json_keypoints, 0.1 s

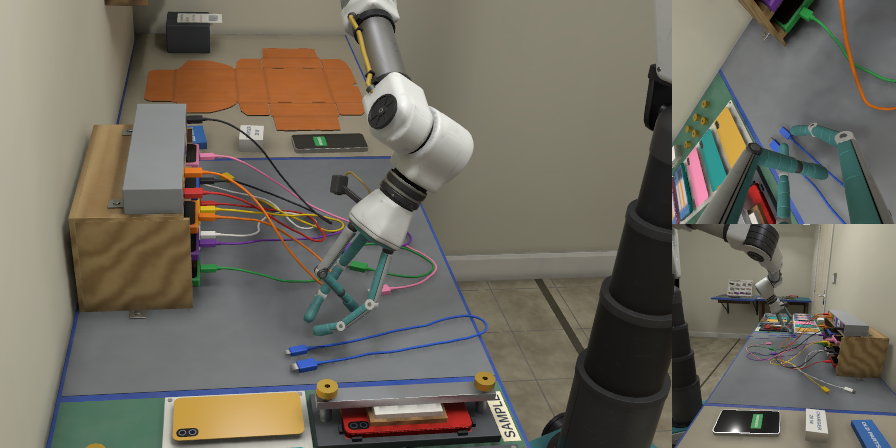R 611 -63 897, 57 -5 -82, -82 7 -57, 46, tips 0 53 154, 15 9 200, -15 9 200. Base. Camera 1068 762 1596, -44 -74 -50, -87 48 5
{"arm": {"points": [542.3, -56.2, 995.2, 637.7, -65.1, 915.7, 583.7, -60.2, 877.9], "thumb": [0.0, 53.0, 153.8], "index": [15.3, 9.2, 199.7], "middle": [-15.3, 8.6, 199.8]}, "base": [0.0, 0.0, 0.000]}

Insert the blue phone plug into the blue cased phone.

{"arm": {"points": [561.4, -46.8, 977.9, 656.3, -58.9, 898.4, 602.6, -52.1, 860.6], "thumb": [0.0, 53.1, 153.8], "index": [15.5, 9.5, 199.7], "middle": [-15.2, 8.5, 199.8]}, "base": [0.0, -0.1, 0.000]}
